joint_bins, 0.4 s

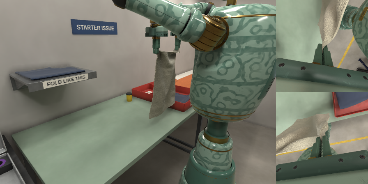R joints 128 31 -102 121 149 -97 114, 321 -93 484, 0 0 -100, 0 -100 0, 5. L joints 123 38 -98 124 149 -104 26, 323 131 479, 0 0 -100, -100 -1 0, 3. Torso joints 481. Base. Camera -193 850 554, 63 -70 -32, -75 -67 -1

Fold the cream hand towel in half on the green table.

128 128 128 128 128 128 128 16 128 128 128 128 128 128 128 2 128 128 128 128
